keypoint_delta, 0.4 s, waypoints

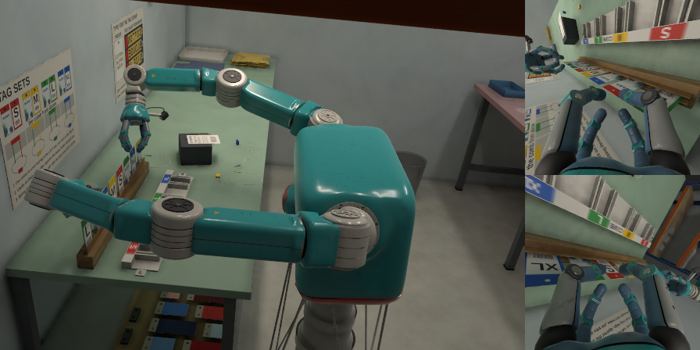R -329 621 1307, 9 79 -61, -41 -53 -74, 29, tips 0 -22 123, 22 0 123, 0 21 123, -21 0 123. L -371 636 1008, 8 61 79, 70 53 -48, 30, tips 0 22 123, 21 0 123, 0 -21 123, -21 0 123. Base. Camera 788, 4 46 89, 100 -8 0

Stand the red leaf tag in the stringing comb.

R483532493499482468459485490t500499501i500500500m500500500r499500500 L500500500503502498497497502t500501500i500500500m500500500r500500500 B500500500
